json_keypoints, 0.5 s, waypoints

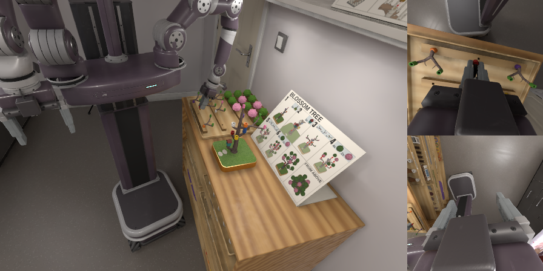R 322 -256 346, 0 0 -100, 0 -100 0, 94. L 20 382 80, -10 -32 -94, -97 24 2, 12. Base. Camera 857 -140 701, -64 42 -65, 50 86 6
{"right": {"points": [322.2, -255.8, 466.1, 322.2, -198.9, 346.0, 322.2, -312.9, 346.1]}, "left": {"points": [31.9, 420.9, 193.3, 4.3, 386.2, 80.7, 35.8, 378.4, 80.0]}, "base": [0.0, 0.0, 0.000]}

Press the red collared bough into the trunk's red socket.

{"right": {"points": [323.5, -256.3, 465.6, 323.2, -199.3, 345.6, 323.2, -313.3, 345.7]}, "left": {"points": [124.5, 428.3, 279.0, 116.9, 383.6, 167.4, 135.6, 390.4, 165.2]}}
